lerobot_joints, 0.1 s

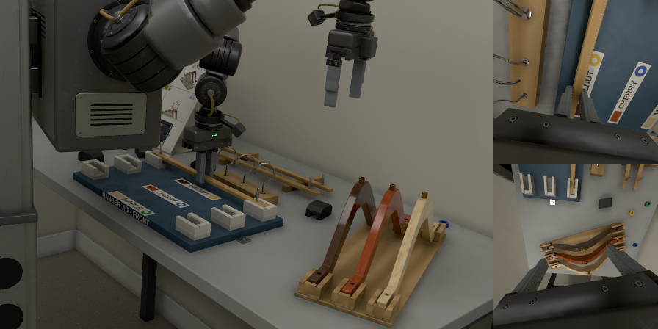R joints 135 29 -118 113 -70 34 -132, 471 -220 1133, 0 0 -100, 84 54 0, 110. L joints 103 7 -126 130 -55 -10 -50, 354 114 866, 0 0 -100, -97 -25 0, 15. Torso joints 733. Base. Camera -242 -1176 1359, 46 84 -30, 89 -45 9
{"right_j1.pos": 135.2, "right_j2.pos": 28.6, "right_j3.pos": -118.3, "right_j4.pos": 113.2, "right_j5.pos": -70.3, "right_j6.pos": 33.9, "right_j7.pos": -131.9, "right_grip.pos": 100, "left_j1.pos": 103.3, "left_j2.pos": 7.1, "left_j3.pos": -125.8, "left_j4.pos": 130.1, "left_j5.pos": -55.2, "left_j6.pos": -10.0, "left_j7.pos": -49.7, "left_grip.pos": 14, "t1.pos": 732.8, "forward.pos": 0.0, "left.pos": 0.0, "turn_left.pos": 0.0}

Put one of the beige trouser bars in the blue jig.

{"right_j1.pos": 135.3, "right_j2.pos": 28.7, "right_j3.pos": -118.3, "right_j4.pos": 113.3, "right_j5.pos": -70.3, "right_j6.pos": 33.9, "right_j7.pos": -131.9, "right_grip.pos": 100, "left_j1.pos": 102.2, "left_j2.pos": 6.8, "left_j3.pos": -126.3, "left_j4.pos": 129.4, "left_j5.pos": -55.2, "left_j6.pos": -10.8, "left_j7.pos": -50.3, "left_grip.pos": 0, "t1.pos": 732.8, "forward.pos": 0.0, "left.pos": 0.0, "turn_left.pos": 0.0}
